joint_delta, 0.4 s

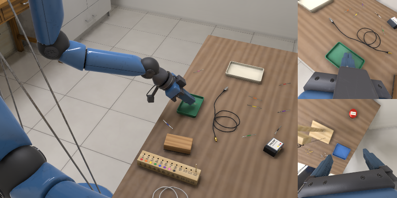R joints 21 22 87 0 -105 132, 552 -392 197, 8 -3 -100, 46 -88 6, 94. L joints 21 -10 86 3 -30 -4, 484 363 35, 68 23 -70, 33 -95 1, 1. Torso joints 804. Camera 553 -555 815, -19 74 -65, 97 25 0

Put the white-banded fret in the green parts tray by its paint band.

R500500499500500500500 L505505484503512494499
